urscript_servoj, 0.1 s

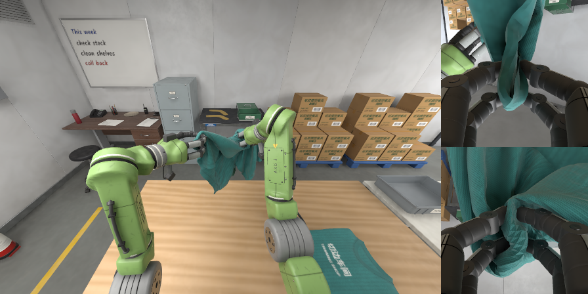R joints -6 23 64 65 138 130 40, 677 -115 1342, 73 16 -67, -21 98 0, 3, tips 19 -10 145, 18 8 143, -18 9 144, -18 -10 145. L joints 3 -3 67 103 73 -111 -62, 548 71 1417, 80 -56 -20, 57 82 0, 1, tips 18 10 144, 18 -7 143, -18 -9 144, -18 8 143. Torso joints 802. Base. Head 0 33. Camera 124 0 1669, 84 0 -55, 0 -100 0
servoj([-0.1026, 0.3992, 1.1157, 1.1281, 2.4099, 2.2626, 0.7012]) # right
rq_move(250) # right
set_thumb([0.019, -0.010, 0.145]) # right
set_index([0.018, 0.008, 0.143]) # right
set_middle([-0.018, 0.009, 0.144]) # right
set_ring([-0.018, -0.010, 0.145]) # right
servoj([0.0518, -0.0496, 1.1739, 1.7906, 1.2764, -1.9425, -1.0789]) # left
rq_move(253) # left
set_thumb([0.018, 0.010, 0.144]) # left
set_index([0.018, -0.007, 0.143]) # left
set_middle([-0.018, -0.009, 0.144]) # left
set_ring([-0.018, 0.008, 0.143]) # left
set_torso([0.802])
set_base([0.000, 0.000, 0.0000])
set_head([-0.0004, 0.5745])

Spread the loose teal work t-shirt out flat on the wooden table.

servoj([-0.1080, 0.3956, 1.1191, 1.1258, 2.3950, 2.2656, 0.7013]) # right
rq_move(255) # right
set_thumb([0.019, 0.012, 0.132]) # right
set_index([0.018, -0.022, 0.125]) # right
set_middle([-0.018, -0.022, 0.125]) # right
set_ring([-0.018, 0.023, 0.124]) # right
servoj([0.0568, -0.0488, 1.1783, 1.7879, 1.2868, -1.9455, -1.0770]) # left
rq_move(255) # left
set_thumb([0.018, -0.012, 0.132]) # left
set_index([0.018, 0.021, 0.125]) # left
set_middle([-0.018, 0.022, 0.125]) # left
set_ring([-0.018, -0.021, 0.125]) # left
set_base([0.000, 0.000, 0.0001])
set_head([0.0000, 0.5758])
